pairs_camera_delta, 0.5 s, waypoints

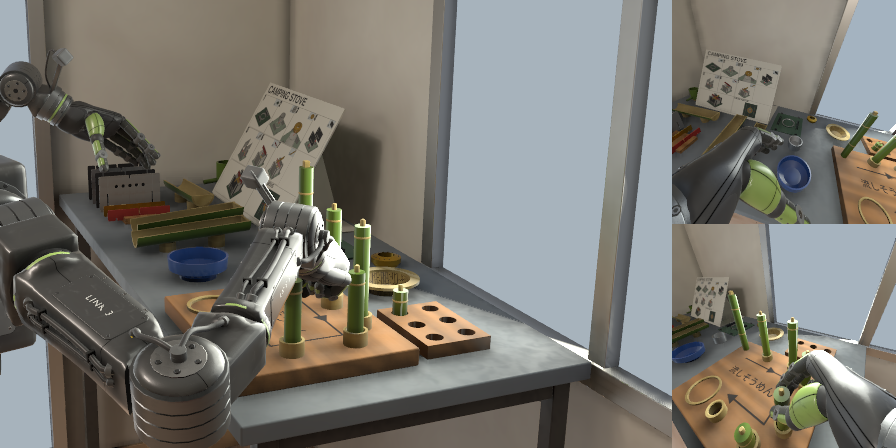R -57 87 1376, -39 59 71, 76 -23 61, 18, tips 14 27 126, 21 60 125, 4 61 124, -10 40 66, -21 39 59. L -361 -111 1730, 56 81 -19, -57 20 -80, 96, tips 15 12 123, 21 -106 124, 4 -106 125, -13 -107 122, -28 -104 102. Base. Camera 582, 2 -96 -27

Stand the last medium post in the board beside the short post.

R: position x=+0 y=-10 z=-2 grip=+20 thumb thumb_x=+0 thumb_y=-12 thumb_z=-2 index index_x=+1 index_y=+13 index_z=+0 middle middle_x=+0 middle_y=+14 middle_z=+0 ring ring_x=+0 ring_y=+0 ring_z=+0 little little_x=+0 little_y=+0 little_z=+0 | L: position x=+0 y=+0 z=+0 | base forward=+0 left=+0 turn_left=+0.0
